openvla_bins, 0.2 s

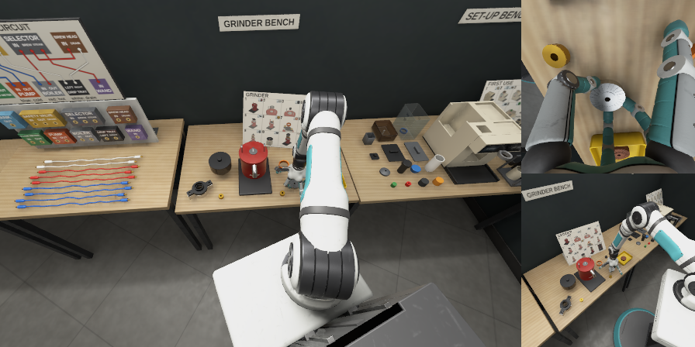R 177 51 1177, 0 58 82, 83 -45 32, 49, tips 0 -33 146, 104 -34 136, 18 25 146, -20 27 147, -100 -33 140. Base. Camera 1007, 0 -58 -82

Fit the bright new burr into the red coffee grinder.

128 115 109 128 126 125 55 128 128 128 126 129 129 128 128 128 128 128 128 128 128 128 128 128 128
